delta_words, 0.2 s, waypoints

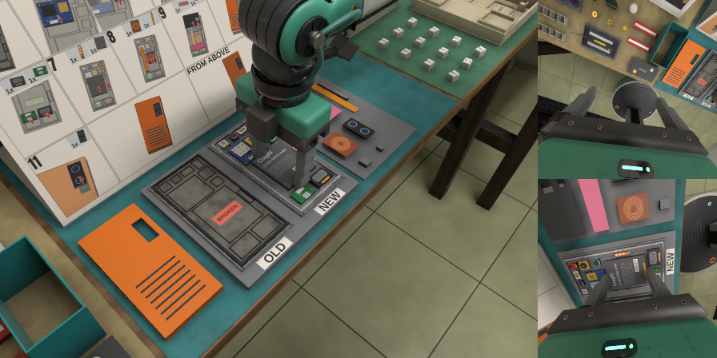R 18 436 395, 0 100 0, 73 0 -69, 67. L -195 233 47, 0 100 0, 49 0 87, 110. Camera 467, 1 77 64, 100 -1 0

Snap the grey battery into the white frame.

R down 1 close 5 L right 0 tipaway 0
